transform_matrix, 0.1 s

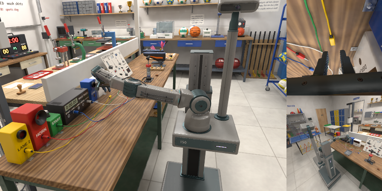R -192 -678 72, -56 -2 -83, 5 -100 0, 25. Base. Camera 1101 -25 618, -89 -25 -39, -26 97 -4
matrix: 0.828 0.046 -0.558 -0.192 0.040 -0.999 -0.024 -0.678 -0.559 -0.003 -0.829 0.072; gripper: 0.025
base: 0.000 0.000 0.000

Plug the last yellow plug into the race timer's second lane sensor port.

matrix: 0.829 0.048 -0.558 -0.195 0.041 -0.999 -0.025 -0.677 -0.558 -0.002 -0.830 0.068
